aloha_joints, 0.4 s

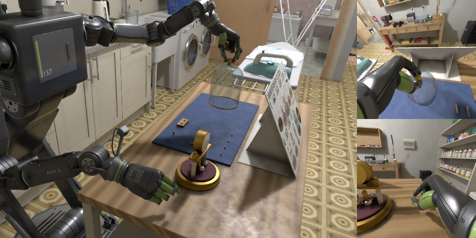R joints 12 13 -16 104 2 -36 53, 587 -127 62, 57 49 -66, 82 -36 45, 0, tips 15 37 124, 16 57 126, 6 44 75, -10 40 66, -21 39 59. L joints 65 65 -36 95 63 -79 57, 564 398 286, 25 -35 -90, -86 -50 -4, 14, tips 14 -31 124, 24 -60 125, 6 -61 125, -10 -41 58, -21 -40 53. Torso joints 440. Base. Camera 814 -677 596, -34 81 -47, 91 41 6
[1.133, 1.135, -0.623, 1.661, 1.105, -1.377, 1.000, 0.15, 0.014, -0.031, 0.124, 0.024, -0.060, 0.125, 0.006, -0.061, 0.125, -0.010, -0.041, 0.058, -0.021, -0.040, 0.053, 0.203, 0.230, -0.276, 1.809, 0.035, -0.635, 0.925, 0.00, 0.015, 0.037, 0.124, 0.016, 0.057, 0.126, 0.006, 0.044, 0.075, -0.010, 0.040, 0.066, -0.021, 0.039, 0.059, 0.440, 0.000, 0.000, 0.000]

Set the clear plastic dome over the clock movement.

[1.310, 0.923, -0.673, 1.701, 1.023, -1.581, 1.120, 0.00, 0.018, -0.050, 0.118, 0.022, -0.050, 0.122, 0.006, -0.052, 0.121, -0.010, -0.041, 0.057, -0.021, -0.041, 0.051, 0.203, 0.230, -0.276, 1.811, 0.034, -0.636, 0.925, 0.00, 0.014, 0.037, 0.125, 0.016, 0.057, 0.126, 0.006, 0.044, 0.075, -0.010, 0.041, 0.066, -0.021, 0.039, 0.059, 0.440, 0.000, 0.000, 0.000]
